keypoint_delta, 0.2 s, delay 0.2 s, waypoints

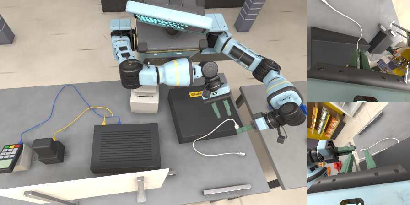R 340 750 409, 44 64 -64, -82 58 2, 34. L 424 805 356, -62 78 1, -72 -57 -40, 8. Base. Camera 1012, 4 85 52, 100 -5 0

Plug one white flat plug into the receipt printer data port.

R500499500500500500500500500 L490481502479474510465471495 B500500500
